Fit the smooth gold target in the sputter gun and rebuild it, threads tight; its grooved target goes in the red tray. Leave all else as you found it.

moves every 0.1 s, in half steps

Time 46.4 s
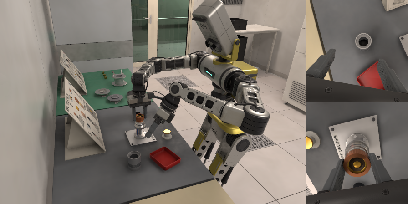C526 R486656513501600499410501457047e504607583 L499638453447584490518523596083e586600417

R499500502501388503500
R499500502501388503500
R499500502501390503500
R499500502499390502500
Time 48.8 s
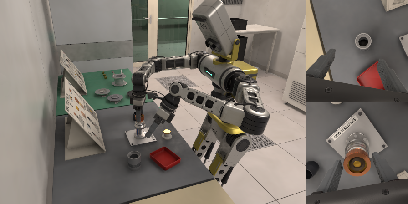C526 R485656513500600500478500402060e504606583 L499638453447584490518523596083e586600417

R500500500497602501500
R500500500498602499500
R500500500498602499500
R500500500500594500500
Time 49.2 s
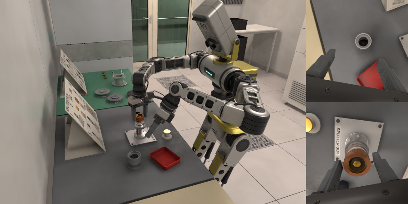C526 R486656513500600500417500444060e504606583 L499638453447584490518523596083e586600417

R500500500500560500500
R500500500500524500460
R500500500500506500460
R500500500500502500460
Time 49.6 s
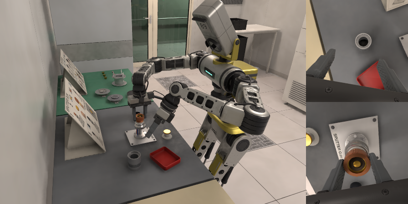C526 R486656513500600500408500461047e504607583 L499638453447584490518523596083e586600417

R500500500500502500490
R500500500500500500490
R500500500500500500490
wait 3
R500498500500458500500
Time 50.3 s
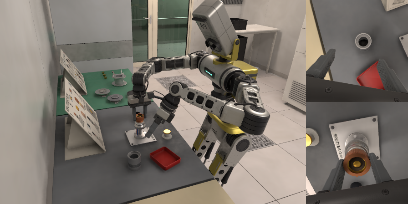C526 R486656513500600500409500458047e504607583 L499638453447584490518523596083e586600417

R500496500500414500500
R500494500500396500500
R500494500500396500500
R500494500502396501500
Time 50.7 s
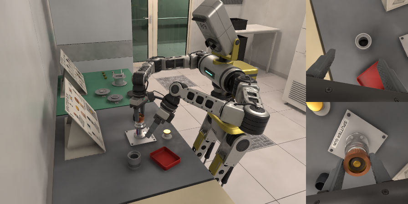C526 R485656513500600499463499407047e504606583 L499638453447584490518523596083e586600417

R500494500502396501500
R500494500500396500500
R500494500500396500500
R500494500502396501500
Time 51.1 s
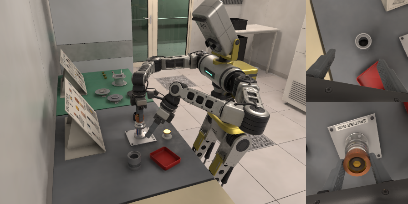C526 R485656513500600499539500408047e504605583 L499638453447584490518523596083e586600417

R500494500502396501500
R502494501502396501500
R502500501500404500500
R500502500500440500500
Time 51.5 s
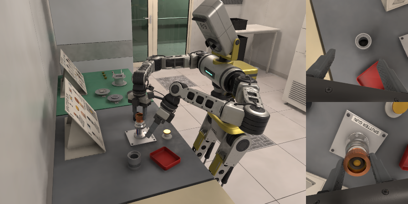C526 R486655513500600499590500456047e504604583 L499638453447584490518523596083e586600417

R500502500500478500500
R500500500
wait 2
R500494500
R500488500
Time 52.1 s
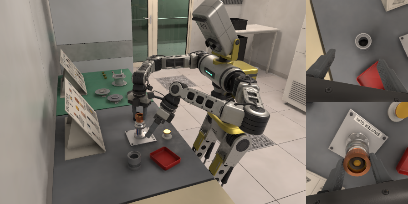C526 R485655513500600499592500460047e504603583 L499638453447584490518523596083e586600417

R499478502
R500470504 L501500503500500500495
R497468514498506504500 L497502514502502501500
R493472526494512506500 L491504529503502499496
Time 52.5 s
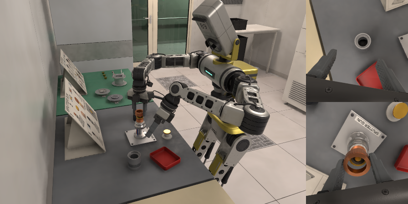C526 R485649514498600499591501458047e503601585 L499638454447584490519523596078e585600417

R487480545489518508500e491504561 L484506555505504498500
R483486559488524510500e495508583 L479508579509506500495
R481488567487528511500 L475512595512506499500
R480488568486530513500 L474512600512506499496e430502531
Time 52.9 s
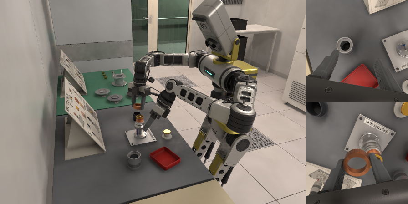C526 R482646526490599492582504443047e502601600 L495640470448585497522517596069e574600421

R480488568484530514500 L474510601512508499500e428500537
R479488570485530512500 L473510603512508499495e432500539
R479488570486528513500 L473512603512508499500
R479486570486528513500 L472510600512508499500
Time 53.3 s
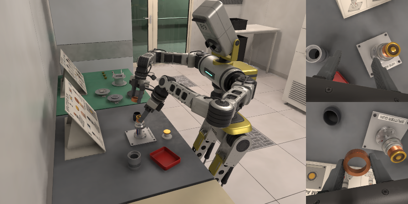C526 R478643541477596484567504426047e506603619 L489643492448585507528509596060e559601429

R479488570485530515500 L475512595512506499500
R479488570485530515500 L477514587512506499500
R479488570486530513500 L482520568509506500500
R479488570486528513500 L488524544506504501500
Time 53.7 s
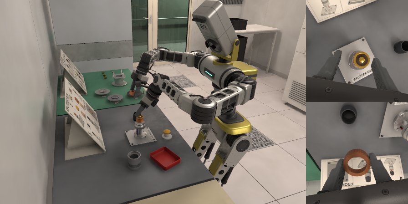C526 R473641556462591481548501412047e513604635 L484646511450585516532501595060e548604440

R480488568486528513500 L496530520
R483488561487526511500 L499530506
R487492545491518509500 L500524500
R491494529494512506500 L501516498
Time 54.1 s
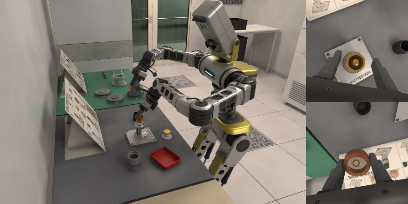C526 R470638569451585480532496405047e522604647 L484652514450585518533500594060e547607441

R497496514
L500502500
R500500500
hold
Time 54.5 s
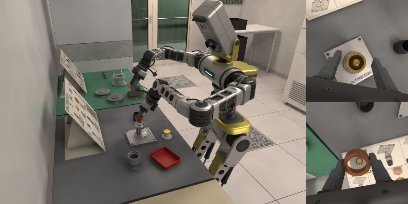C526 R469638571450584481529496405047e523604648 L484653513450585518533500594060e547608441

L500500500500500500460
L500500500500500500460
L500500500500500500460
L500500500500500500490
L500498500500500500490
L500494500500500500490
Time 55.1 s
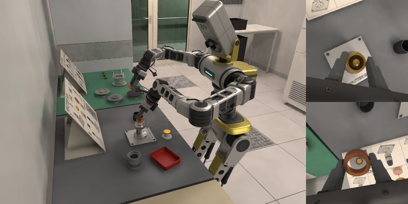C526 R469638571450584481529496405047e523604648 L484653513450585518533500594037e547608441

L501486498
L504476493
L511470483500498500500
L528474460500496500500e532482465
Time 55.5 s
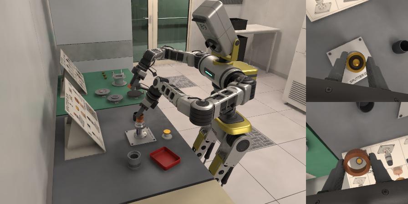C526 R469638571450584481529496405047e523604648 L485649512450585517533500595037e548606440

L544488437500494500500e551484450
L555508423500494500500
L556526419500492500500
L555542418500492500500
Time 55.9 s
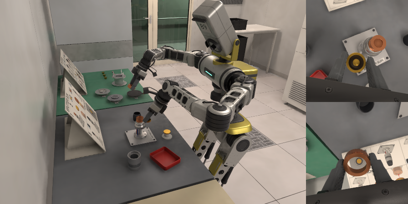C526 R469638571450584481530496405047e523604648 L495649496448584515528500596037e562605427

L554556420498492499500
L555562423498492499500
L554562424500492500500
L551560425501492498500
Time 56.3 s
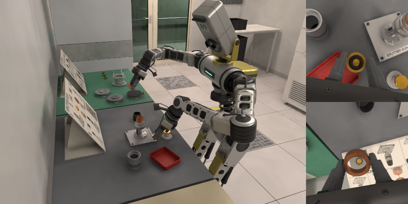C526 R469638571450584481530496405047e523604648 L507662479447584512522500598037e582610418

L547556432501492498500
L536542449
L524526467500498500500e536492496
L511512483498498499500
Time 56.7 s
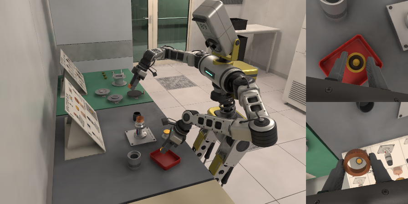C526 R469638571450584481529496405047e523604648 L514672467448585510518499598037e596610415

hold
hold
hold
L500506500
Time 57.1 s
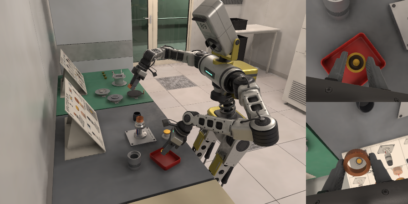C526 R469638571450584481530496405047e523604648 L515672467448585509518500598037e596610415

L500516500
L500530500
L500538500
L500536500
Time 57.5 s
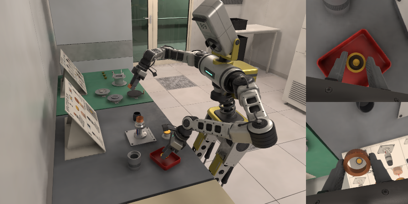C526 R469638571450584481529496405047e523604648 L515679467448585509518500598037e595612415

L502528501
L500516500
L500508500
hold
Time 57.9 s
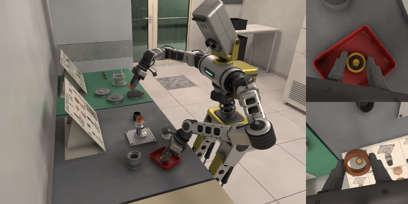C526 R469638571450584481529496405047e523604648 L515682467448585509518500598037e595613416

hold
L500502500502500501515
hold
L500502500500500500500
hold
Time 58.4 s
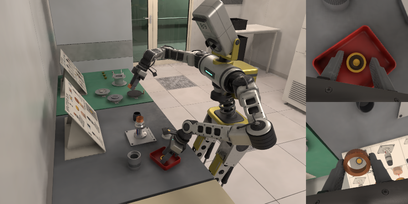C526 R469638571450584481529496405047e523604648 L515682467447584510518500598052e595614416

L502498501
L502488501
L500476500
L499462506500502500503
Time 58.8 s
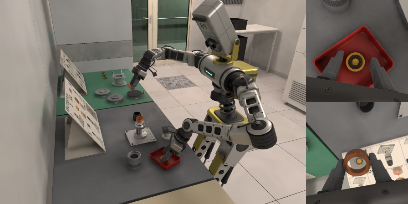C526 R469638571450584481529496405047e523604648 L515680467448585510518500598052e595613416

L501450516500506500505
L504454536500514500500
L507468556500522500503
L506480574500530500500e463498505
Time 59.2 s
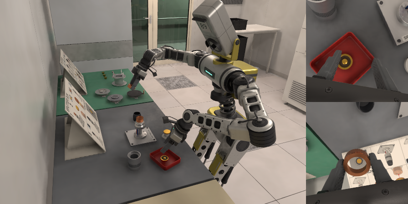C526 R469638571450584481529496405047e523604648 L516671474449584515527500596060e594611416

L508488583500534500500e452500509
L510490589500534500500
L512492588500534500505
L511490587500534500500
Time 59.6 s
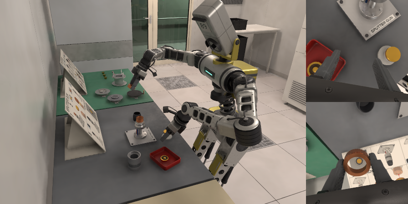C526 R469638571450584481529496405047e523604648 L518668493454585527551500586065e583612418

L511490587500534500500
L509490582500534500500e436500527
L509492573500530500500
L508494554500522500500
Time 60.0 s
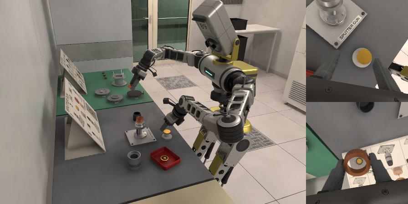C526 R469638571450584481529496405047e523604648 L520667510462585537570501571065e569613424

L505496534501514498500
L501498516
hold
hold
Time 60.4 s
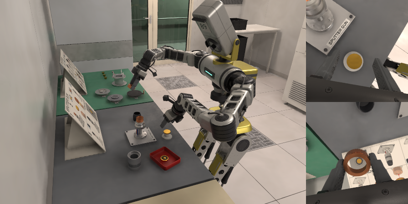C526 R469638571450584481529496405047e523604648 L521666515465585540575500567065e565613426

hold
L500508500500500500493
L499516502
L499526502
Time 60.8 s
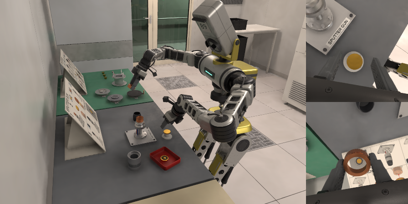C526 R469638571450584481529496405047e523604648 L521668515465585540575500567058e565614426

L499532502
L499534502
L500532500
L500524500
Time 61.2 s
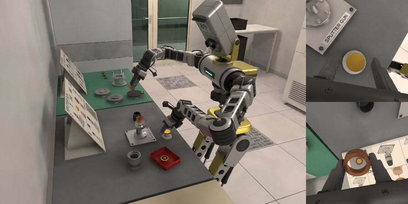C526 R469638571450584481529496405047e523604648 L521675515465585540575500567058e566618427

L500514500
L500506500
hold
hold
L500500500500500500460
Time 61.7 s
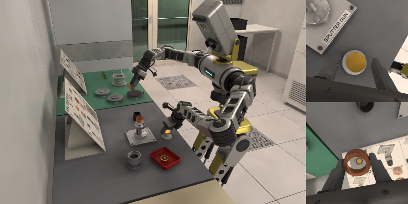C526 R469638571450584481529496405047e523604648 L521677515465585540575500567058e566619427

L500500500500500500460
L500500500500500500460
L500500500500500500490
L500498500500500500490
L500490500500500500490
